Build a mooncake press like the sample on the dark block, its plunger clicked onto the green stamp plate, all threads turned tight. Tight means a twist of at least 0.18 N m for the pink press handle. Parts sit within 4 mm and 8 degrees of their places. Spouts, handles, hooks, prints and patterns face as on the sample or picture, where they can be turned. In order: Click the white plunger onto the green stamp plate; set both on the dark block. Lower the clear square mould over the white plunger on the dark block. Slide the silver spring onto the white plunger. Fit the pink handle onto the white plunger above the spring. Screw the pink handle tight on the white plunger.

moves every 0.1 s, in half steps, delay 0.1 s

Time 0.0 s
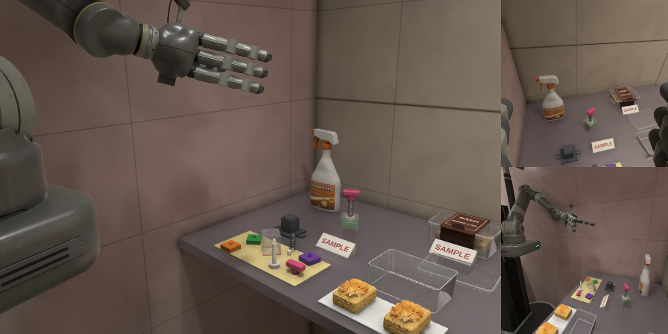C515 R489505469584529547548502412152t500408676i530590678m500590678r470590678e367433382

hold
Ri500503499r500503499
Ri500513494r500513494
Ri500520490r500520490
Ri500528483r500528483
Ri500522485r500522485
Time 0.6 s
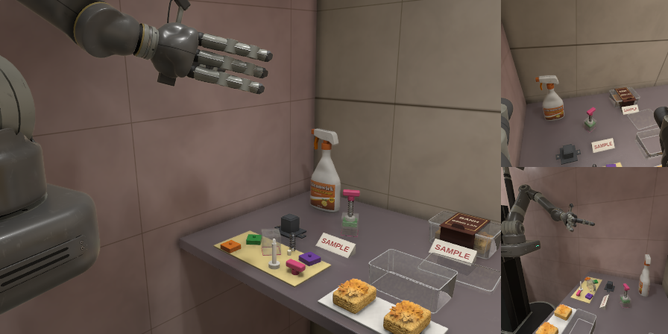C515 R489505469584529547548502412152t500408676i530606671m500590678r470606671e367433382

Ri500512491r500512491
Ri500506495r500506495
Ri500503497r500503497
Rt500501500m500499500
R506508500497498503500t500509500m500491500
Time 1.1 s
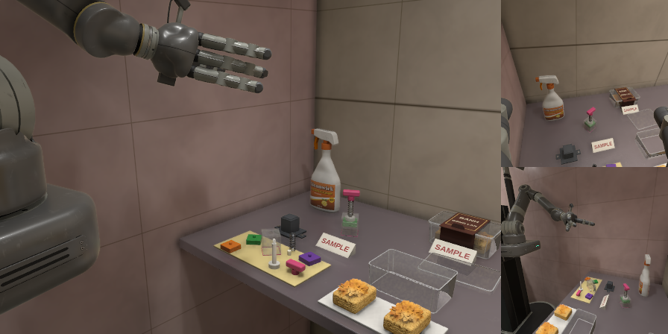C515 R489505469584529547548502412152t500407676i530623659m500590678r470623659e367433382

R513520501492496509500t500512500m500488500
R526536501488492516500t500511499m500489499
R533548502483488522500t500509499m500490499
R537554503480486525500t500508500m500489500
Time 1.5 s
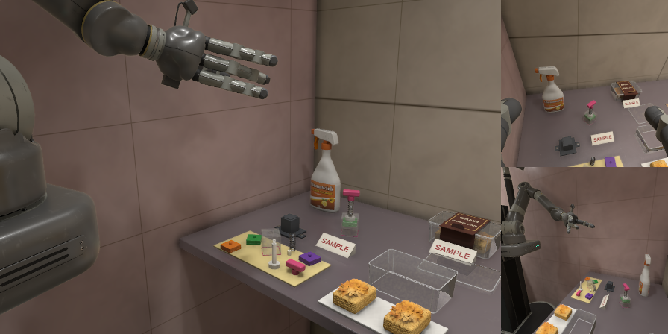C515 R491508469581535547550500413139t500417677i530621660m500580679r470621660e375428383

R537552503483488525500t500507500m500488500
R531548504484488524500t500507500m500495500
R527540503486490519500t500507500m500495500
R523536501487492518500t500507500
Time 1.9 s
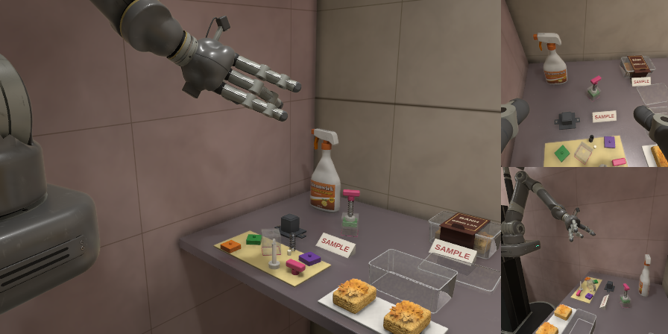C515 R499522470567557548559499419115t500427676i530621660m500566678r470621660e397420384

R520534502487492518500t500502501i500503498m500488501r500503498
R523532501488492516500t500500499i500504497m500499500r500504497
R521530500490492515500t500502500
R520528502491492513500t500504500m500497500
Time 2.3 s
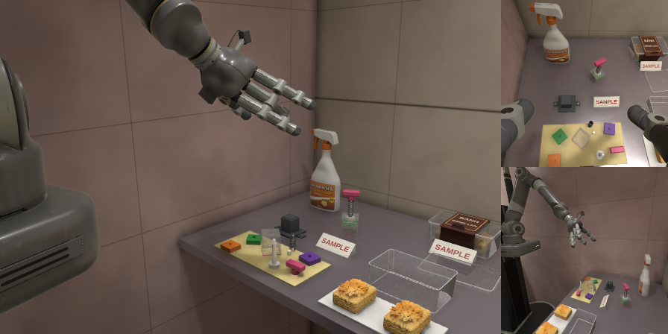C515 R504530471556569546564499423104t500431677i530623659m500559679r470623659e409419388

R519528503491494513500t500503500m500502500
R518526500491494513500
R513520501494494510500e521506519
Re505504512
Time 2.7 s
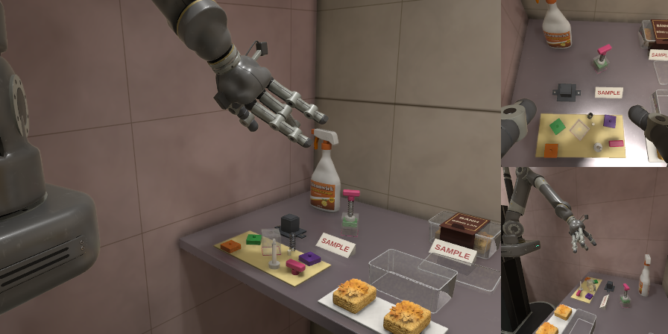C515 R508536471547577543568500426104t500434676i530623658m500561678r470623658e419419391

hold
hold
R501500499
R501502499506510508500t500508500m500492500
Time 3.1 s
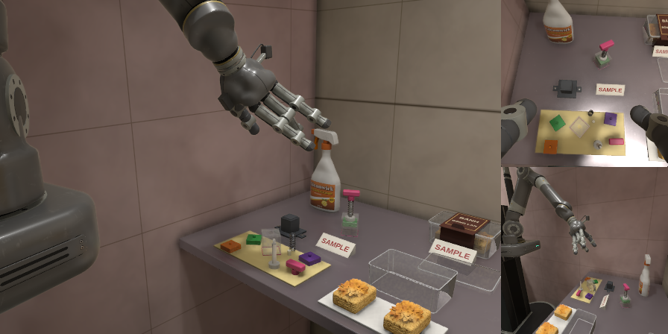C515 R508537471545579543569500427105t500434676i530623658m500563678r470623658e419420393

R500502494520528520500t500512500m500489500
R501504490532548534500m500489500
R502508486541562544500t500507500m500489500e535492475
R501512487544568550500t500505500m500488500e540494474
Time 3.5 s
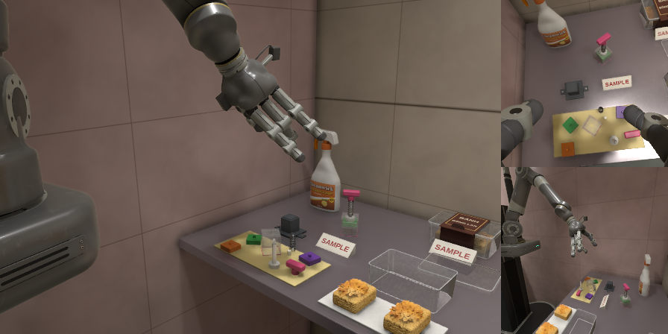C515 R508538470542579544551520416087t500443676i530623658m500553678r470623658e422419391

R502514486543570554500t500505500m500488500e532498483
R501516487543570557500t500507500m500488500
R499516489540570557500t500511500m500495500
R501518487536570559500t500511500m500496500
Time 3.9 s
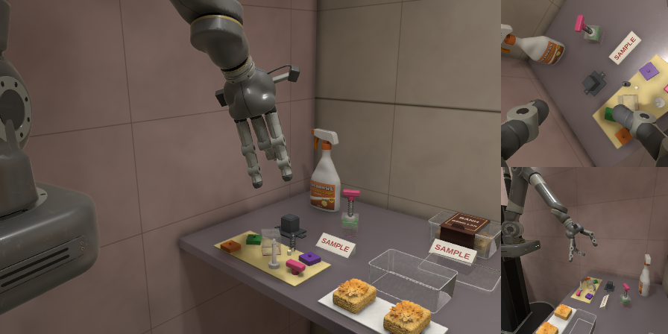C515 R508541467535579550487557419068t500449676i530623658m500540678r470623658e429418387

R501520487535568560500t500503499
R501522487533568562500t500506499i500499500m500486497r500499500
R502522486531570562500i500501499m500499500r500501499
R501522487526570564500t500508499i500501499m500491498r500501499
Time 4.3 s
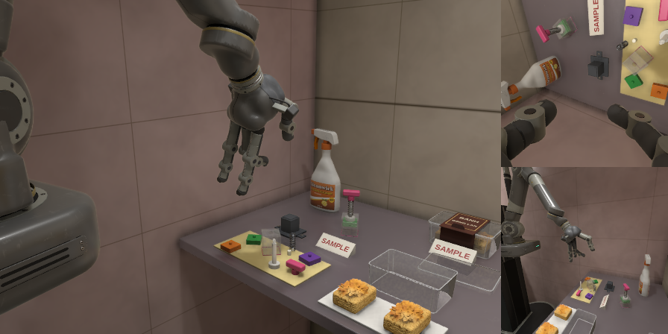C515 R508545465527579555426553460053t500457676i530623659m500534678r470623659e433419388

R501522487525568562500t500504500m500505501
R501524487522566562500i500505496r500505496
R501524487521566564500m500506501
R502524489518568564500i500503497r500503497
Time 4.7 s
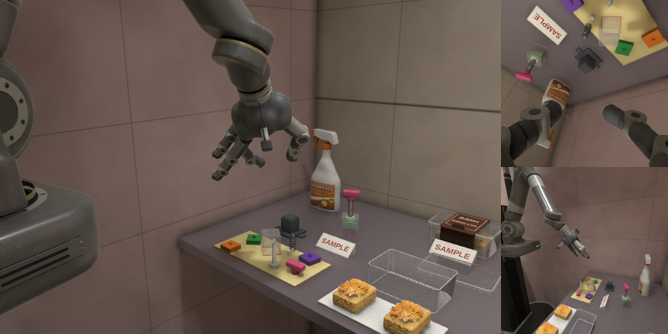C515 R508551462519579558402513515046t500463675i530622660m500532678r470622660e438421391

R501524487515566564500
R499524489514564563500
R501526487511564563500
R502526489508564563500e527516518
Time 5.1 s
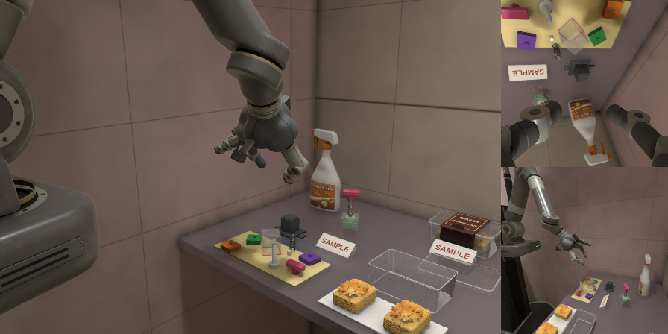C515 R508555460512579560422470555049t500463676i530625657m500535678r470625657e445423394

R502526489506564562500
R501526490504564562500
R499526489502564564500
R499526489499564564500
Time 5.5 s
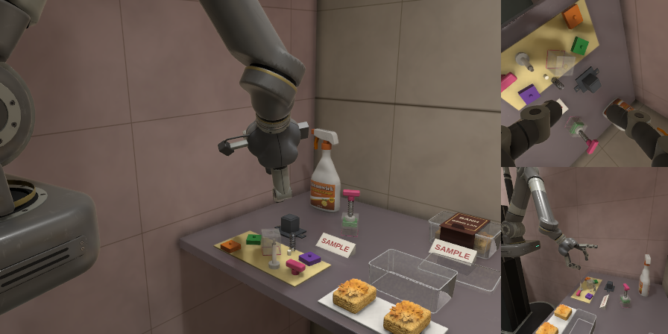C515 R508562457503579561488440579049t500463676i530625657m500535678r470625657e451427397

R502528489498564562500
R501528490495564563500
R501528490494564564500
R502530489492566563500
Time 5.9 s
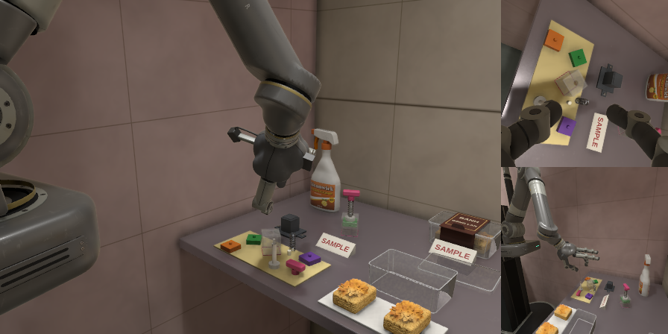C515 R508568455494580560554451569049t500463676i530625657m500535678r470625657e458431399

R501530487489564560500
R500524492490556553500
R500520494491544543500
R501510496496524523500
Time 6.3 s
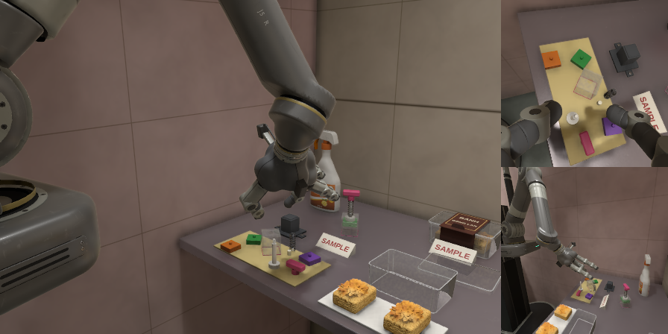C515 R508574452487579559593489535049t500463676i530625657m500535678r470625657e465436400

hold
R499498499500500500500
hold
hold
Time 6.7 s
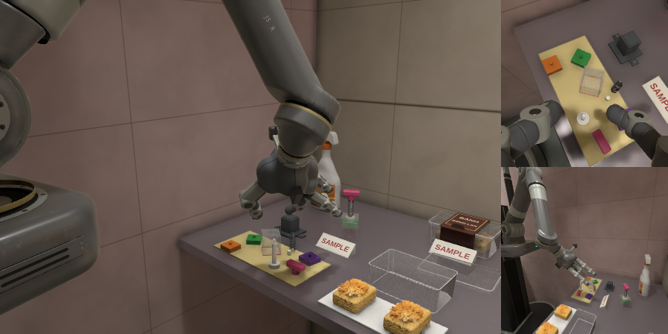C515 R508575452485579559597500525049t500463676i530625657m500535678r470625657e467437401

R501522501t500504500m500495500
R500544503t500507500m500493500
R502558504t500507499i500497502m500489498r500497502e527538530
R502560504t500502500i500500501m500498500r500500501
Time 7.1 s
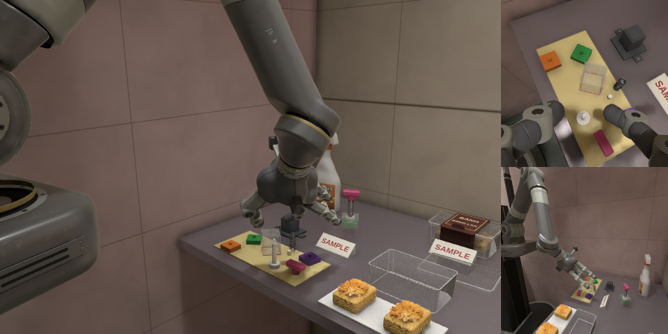C515 R508582452485579559597500525040t500467676i530625657m500530678r470625657e470440403

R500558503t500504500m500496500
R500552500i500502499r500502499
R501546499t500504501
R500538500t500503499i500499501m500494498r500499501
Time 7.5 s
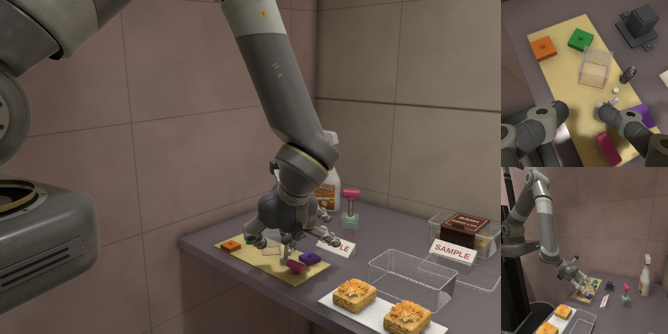C515 R508594453484579559597500525031t500471675i530625657m500525678r470625657e476449408

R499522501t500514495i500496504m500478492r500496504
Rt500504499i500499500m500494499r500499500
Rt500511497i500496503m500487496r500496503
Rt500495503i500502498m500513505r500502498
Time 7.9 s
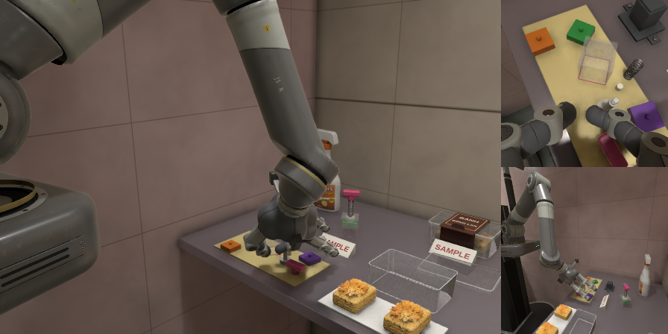C515 R508598453485579559597500525010t500479673i530622659m500513674r470622659e479453410

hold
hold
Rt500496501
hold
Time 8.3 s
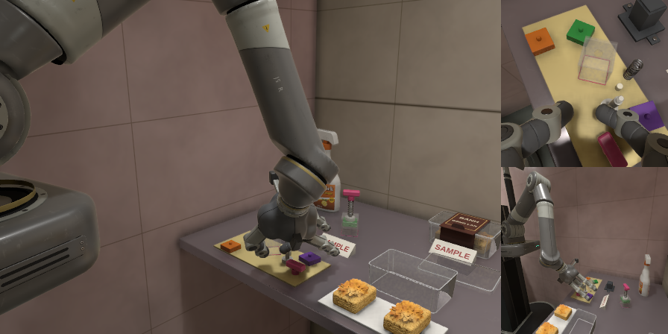C515 R508598453485579559597500525025t500475676i530624657m500523678r470624657e479453410

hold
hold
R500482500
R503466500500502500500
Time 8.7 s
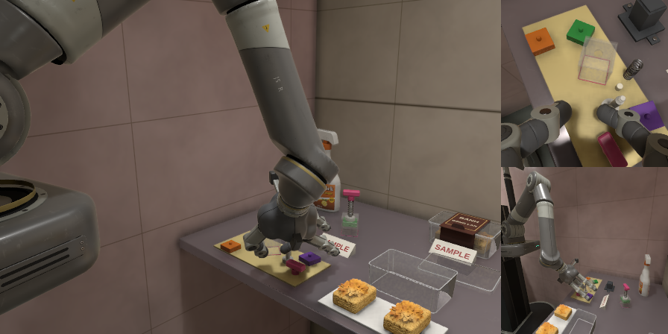C515 R508598453485579559597500525027t500474676i530624657m500524678r470624657e479453410

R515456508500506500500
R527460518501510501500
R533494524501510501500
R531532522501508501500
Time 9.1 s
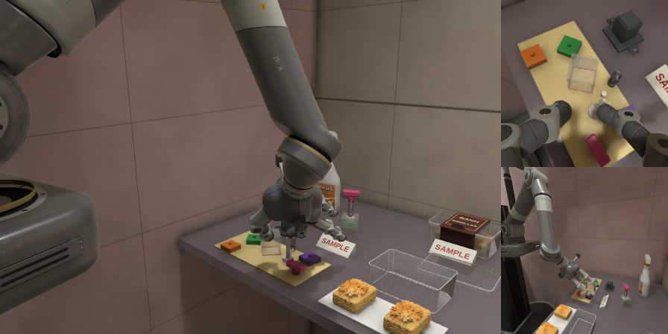C515 R512589455488579560598500520027t500474676i530624657m500524678r470624657e475447407

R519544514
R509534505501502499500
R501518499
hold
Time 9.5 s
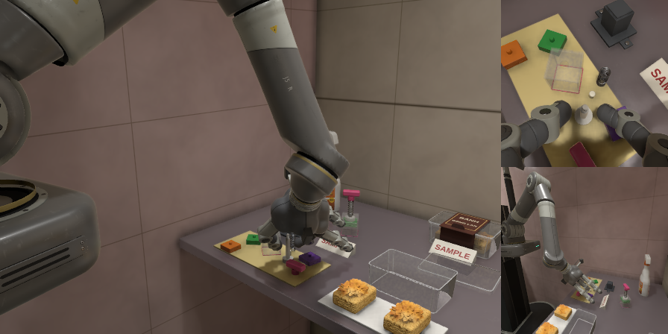C515 R516597458489578561599500517027t500474676i530624657m500524678r470624657e480454409

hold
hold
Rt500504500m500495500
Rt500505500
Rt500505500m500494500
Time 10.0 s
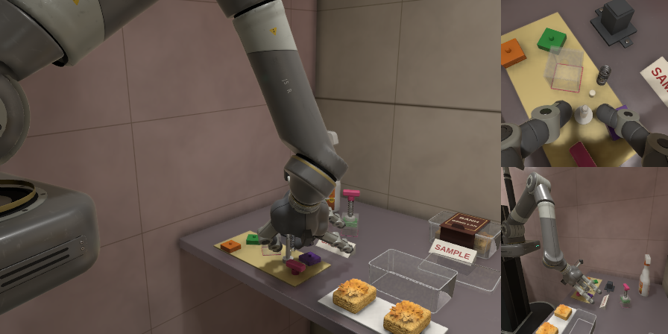C515 R516598458490578561599500517024t500475676i530624657m500522678r470624657e480455410

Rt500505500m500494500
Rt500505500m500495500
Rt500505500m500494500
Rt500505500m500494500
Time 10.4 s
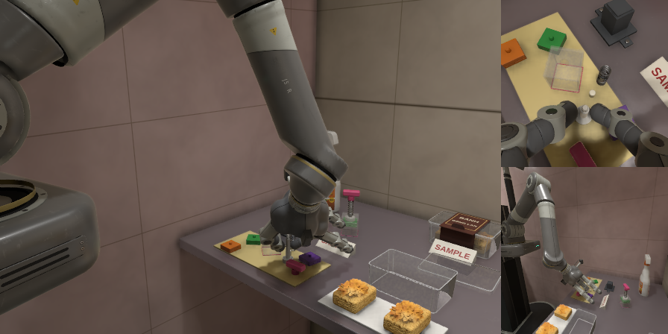C515 R516598458490578561599500517011t500481676i530624657m500516678r470624657e480455410

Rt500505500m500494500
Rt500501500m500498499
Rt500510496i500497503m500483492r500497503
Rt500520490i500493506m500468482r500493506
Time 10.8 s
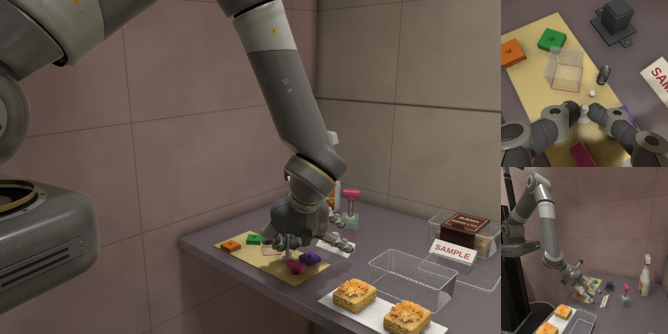C515 R516598458490578561599500517006t500483676i530624657m500513679r470624657e480454409

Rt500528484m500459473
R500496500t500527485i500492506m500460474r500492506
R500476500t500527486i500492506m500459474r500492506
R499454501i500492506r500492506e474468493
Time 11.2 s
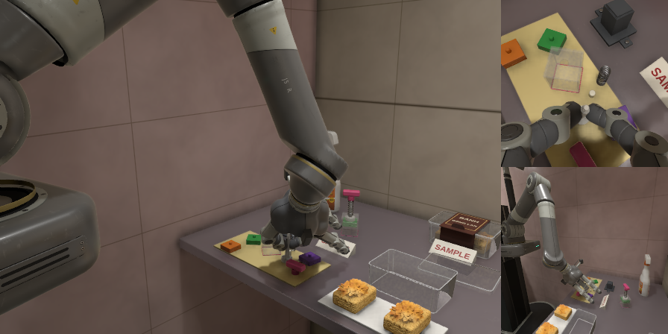C515 R516597458490578561599500517002t500486675i530617663m500511678r470617663e480454409

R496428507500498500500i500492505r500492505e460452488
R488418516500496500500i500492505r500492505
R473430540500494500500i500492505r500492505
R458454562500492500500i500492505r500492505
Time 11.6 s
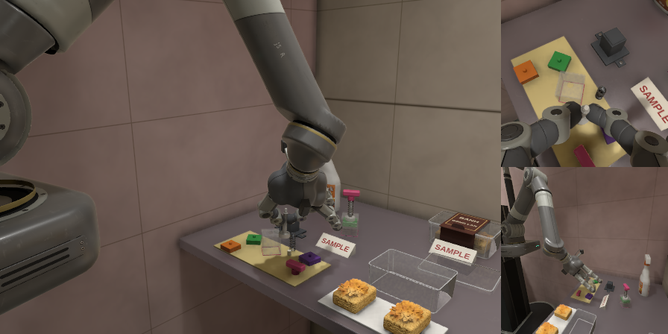C515 R514581460489578561598499519002t500486675i530606671m500511678r470606671e473445406

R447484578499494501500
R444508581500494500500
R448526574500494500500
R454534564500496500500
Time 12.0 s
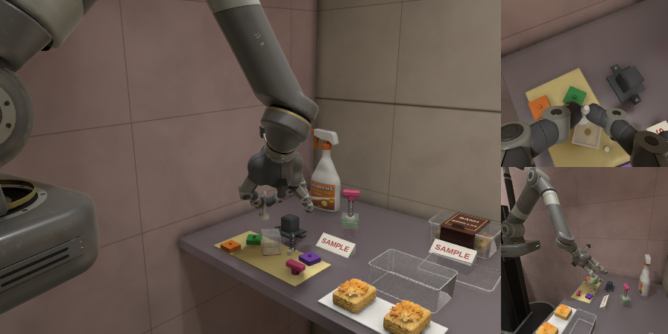C515 R502579477485579560597500524002t500486675i530599675m500511678r470599675e465442410

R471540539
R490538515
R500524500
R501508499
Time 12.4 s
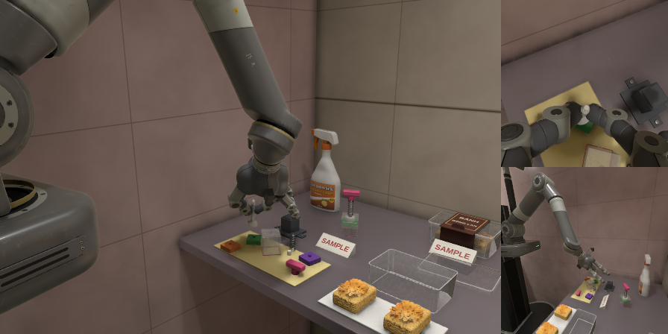C515 R497588484485579560597500525002t500486675i530599675m500511678r470599675e465448417

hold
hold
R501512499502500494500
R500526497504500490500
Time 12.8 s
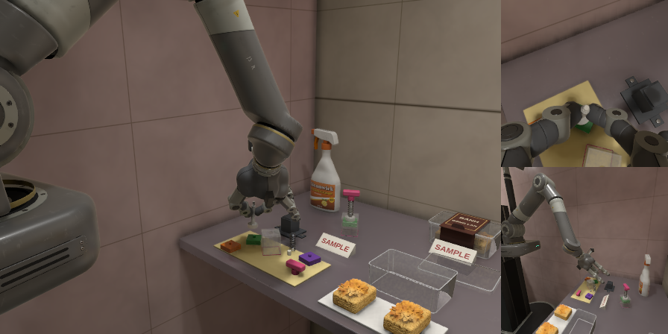C515 R498588484485579560597499525002t500486675i530599675m500511678r470599675e465448417

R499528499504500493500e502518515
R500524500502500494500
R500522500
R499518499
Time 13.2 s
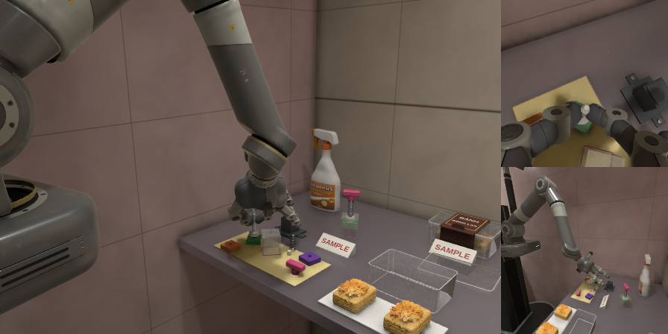C515 R497594484489578562597493525002t500486675i530599675m500511678r470599675e466451420

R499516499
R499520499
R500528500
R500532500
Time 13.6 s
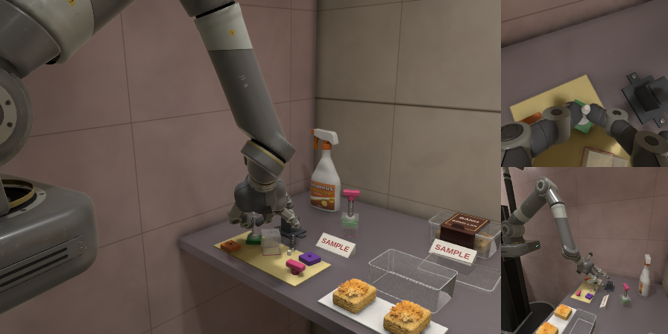C515 R497596484490577563597492525001t500486674i530599675m500511677r470599675e467453421

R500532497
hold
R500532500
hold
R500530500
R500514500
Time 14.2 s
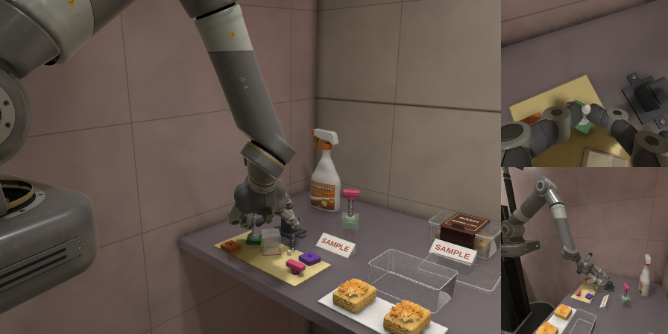C515 R497596484490577563596492525001t500486674i530599675m500511677r470599675e468454421

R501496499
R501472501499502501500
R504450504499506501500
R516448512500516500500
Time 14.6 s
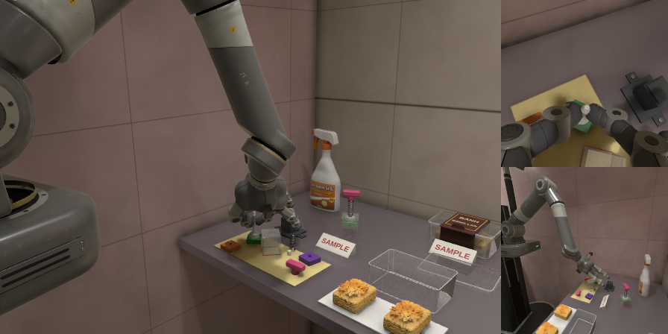C515 R498593484490577562597493524002t500486675i530599675m500511678r470599675e466451419

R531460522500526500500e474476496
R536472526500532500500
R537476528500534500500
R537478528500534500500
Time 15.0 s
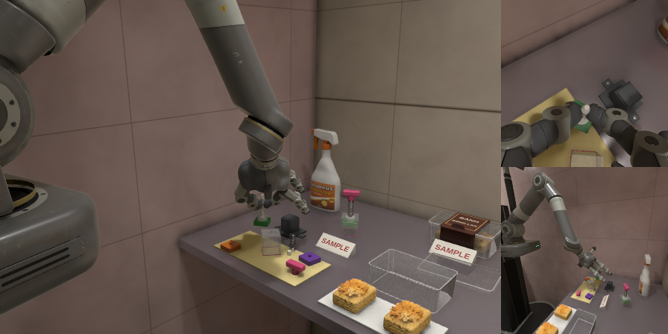C515 R504584488501578563600494507002t500486675i530599675m500511678r470599675e461445417

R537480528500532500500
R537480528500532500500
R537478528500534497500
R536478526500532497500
